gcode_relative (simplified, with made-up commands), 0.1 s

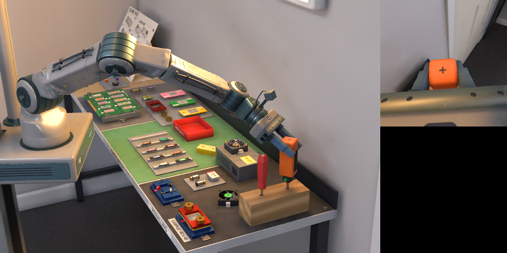R 802 -200 200, 72 -39 -57, -47 -88 0, 42. Base. Camera 556 -1690 943, -2 91 -41, 100 1 -3

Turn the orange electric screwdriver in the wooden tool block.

G91 G1 X-0.7 Y-0.9 Z0.1 A0.2 B0.3 C-4.0 S31.4
